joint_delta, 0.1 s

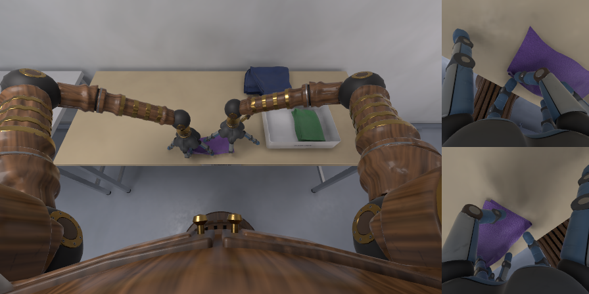R joints 30 75 -120 99 69 -64 -96, 579 -73 839, -2 0 -100, -100 10 2, 60, tips 0 -40 177, 145 0 159, 0 40 177, -142 0 161. L joints 36 82 -130 108 66 -56 -108, 540 147 833, 0 -1 -100, 98 -18 0, 0, tips 0 10 175, 123 0 175, 0 -8 173, -115 0 177. Torso joints 477. Base. Camera 103 -2 1702, 46 -2 -89, -3 -100 0

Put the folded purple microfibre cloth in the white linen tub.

R503499498515486495528498t500502501i501500499m500500502r496500497 L499501499499502502490500t500495496i506500495m500509494r500500500 B500500500
